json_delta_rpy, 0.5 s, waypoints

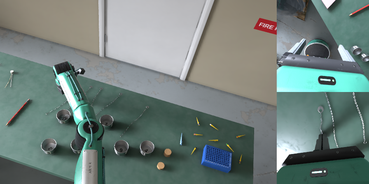R 811 -442 13, 1 -5 -100, -93 -37 1, 2. L 664 8 192, 0 0 -100, 2 -100 0, 110. Camera -33 -263 1138, 51 -36 -78, -47 -88 10

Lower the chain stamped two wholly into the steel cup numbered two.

{"right": {"position": {"x": -6.5, "y": 19.1, "z": 10.1}, "rotation": {"roll": -0.1, "pitch": 0.0, "yaw": -0.1}, "grip": 0.00}, "left": {"position": {"x": 0.1, "y": 0.0, "z": -0.1}}}
